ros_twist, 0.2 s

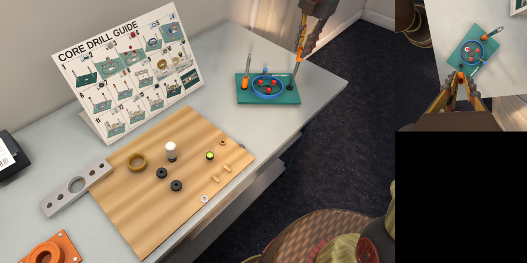R 482 -452 188, 0 -1 -100, 100 -8 0, 18. Camera 170 294 700, 46 -42 -78, -69 -72 -1

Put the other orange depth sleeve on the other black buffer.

twist: {linear: {x: 0.000, y: -0.002, z: -0.119}, angular: {x: 0.00, y: 0.00, z: 0.00}}
gripper: {position: 0.009}
